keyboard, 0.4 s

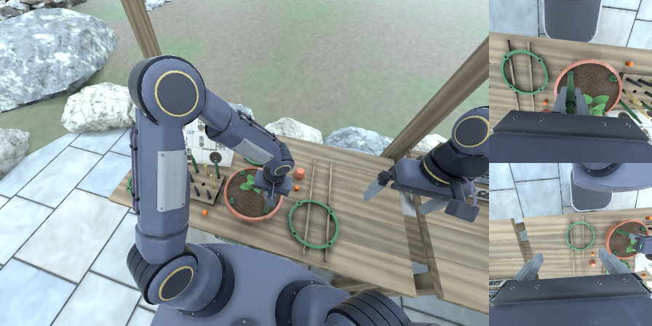R 346 417 190, 0 100 0, -96 0 28, 110. L 88 634 309, 0 100 1, -96 0 28, 15. Base. Camera 900, 0 81 58, 100 0 0

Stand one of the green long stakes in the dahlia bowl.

L> d1 f6 x15
